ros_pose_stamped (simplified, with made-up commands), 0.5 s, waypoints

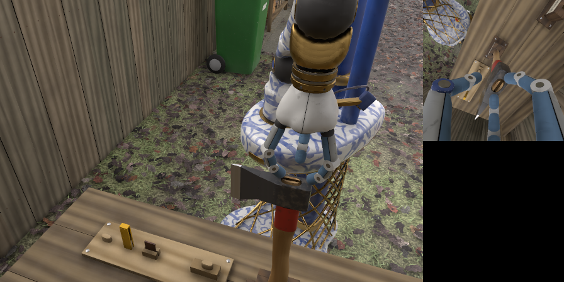R 460 323 1082, 0 0 -100, 88 48 0, 43, tips 0 -30 147, 25 15 146, -24 15 146. Base. Camera 854 565 1441, -54 -62 -57, -75 66 -1
pose: {position: {x: 0.4600, y: 0.3229, z: 1.0823}, orientation: {x: -0.512, y: -0.859, z: 0.002, w: 0.000}}
gripper: {position: 0.0426}
thumb: {thumb_x: 0.0000, thumb_y: -0.0305, thumb_z: 0.1465}
index: {index_x: 0.0247, index_y: 0.0149, index_z: 0.1460}
middle: {middle_x: -0.0241, middle_y: 0.0154, middle_z: 0.1463}
base: {forward: 0.0000, left: 0.0000, turn_left: 0.000}

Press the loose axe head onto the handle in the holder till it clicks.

pose: {position: {x: 0.4601, y: 0.3207, z: 1.0704}, orientation: {x: -0.512, y: -0.859, z: 0.003, w: 0.003}}
gripper: {position: 0.0438}
thumb: {thumb_x: 0.0000, thumb_y: -0.0307, thumb_z: 0.1463}
index: {index_x: 0.0255, index_y: 0.0152, index_z: 0.1463}
middle: {middle_x: -0.0255, middle_y: 0.0155, middle_z: 0.1466}
base: {forward: -0.0001, left: -0.0002, turn_left: 0.000}
